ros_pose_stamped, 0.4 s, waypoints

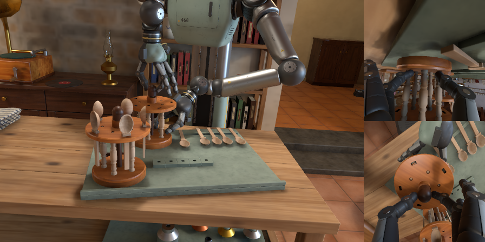R 545 17 211, -1 2 -100, 5 100 2, 26, tips 0 -22 144, 23 78 145, 0 22 146, -23 78 145. L 495 36 50, 77 -29 -57, 35 94 1, 44, tips 0 32 145, 23 -99 132, 0 -30 146, -23 -103 129. Base. Camera 1376 485 451, -86 -37 -35, -41 91 6
right_pose: {position: {x: 0.5450, y: 0.0165, z: 0.2111}, orientation: {x: -0.026, y: -1.000, z: -0.008, w: 0.007}}
right_gripper: {position: 0.0263}
right_thumb: {thumb_x: 0.0000, thumb_y: -0.0225, thumb_z: 0.1443}
right_index: {index_x: 0.0230, index_y: 0.0782, index_z: 0.1451}
right_middle: {middle_x: 0.0000, middle_y: 0.0215, middle_z: 0.1464}
right_ring: {ring_x: -0.0230, ring_y: 0.0782, ring_z: 0.1451}
left_pose: {position: {x: 0.4946, y: 0.0358, z: 0.0501}, orientation: {x: 0.162, y: 0.872, z: -0.080, w: 0.455}}
left_gripper: {position: 0.0437}
left_thumb: {thumb_x: 0.0000, thumb_y: 0.0316, thumb_z: 0.1446}
left_index: {index_x: 0.0230, index_y: -0.0995, index_z: 0.1320}
left_middle: {middle_x: 0.0000, middle_y: -0.0298, middle_z: 0.1465}
left_ring: {ring_x: -0.0230, ring_y: -0.1026, ring_z: 0.1289}
base: {forward: 0.0000, left: 0.0000, turn_left: 0.000}

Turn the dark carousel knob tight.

right_pose: {position: {x: 0.5471, y: 0.0167, z: 0.2109}, orientation: {x: -0.447, y: -0.894, z: -0.006, w: 0.012}}
right_gripper: {position: 0.0113}
right_thumb: {thumb_x: 0.0000, thumb_y: -0.0128, thumb_z: 0.1415}
right_index: {index_x: 0.0230, index_y: 0.0781, index_z: 0.1452}
right_middle: {middle_x: 0.0000, middle_y: 0.0049, middle_z: 0.1404}
right_ring: {ring_x: -0.0230, ring_y: 0.0781, ring_z: 0.1452}
left_pose: {position: {x: 0.4939, y: 0.0360, z: 0.0472}, orientation: {x: 0.163, y: 0.874, z: -0.078, w: 0.452}}
left_gripper: {position: 0.0445}
left_thumb: {thumb_x: 0.0000, thumb_y: 0.0315, thumb_z: 0.1456}
left_index: {index_x: 0.0230, index_y: -0.1028, index_z: 0.1288}
left_middle: {middle_x: 0.0000, middle_y: -0.0308, middle_z: 0.1472}
left_ring: {ring_x: -0.0230, ring_y: -0.1027, ring_z: 0.1288}
